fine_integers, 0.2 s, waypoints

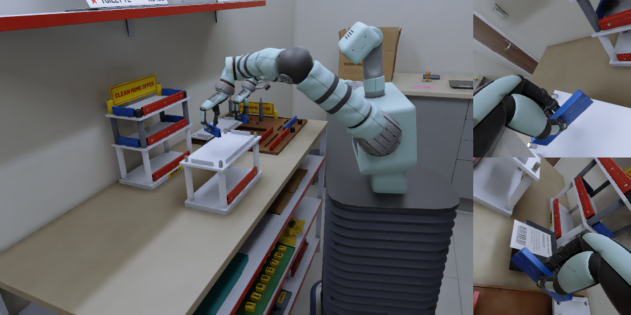R 553 -269 1041, 1 0 -100, 71 70 1, 6, tips 13 30 105, 18 48 106, 3 49 105. L 578 136 1131, 0 0 -100, -71 -70 0, 6, tips 13 -30 104, 18 -48 105, 3 -48 105. Base. Camera 274 1212 1507, 19 -90 -40, -98 -18 -5
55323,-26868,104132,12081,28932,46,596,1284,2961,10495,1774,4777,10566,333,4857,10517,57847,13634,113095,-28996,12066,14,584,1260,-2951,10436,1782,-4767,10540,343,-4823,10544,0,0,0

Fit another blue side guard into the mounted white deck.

54305,-20633,105927,10145,29690,54,0,1421,3914,10209,1728,4186,10356,347,4578,10393,58024,16347,112648,-29600,10088,-21,0,1358,-3899,10151,1685,-4155,10305,362,-4566,10390,-8,39,2
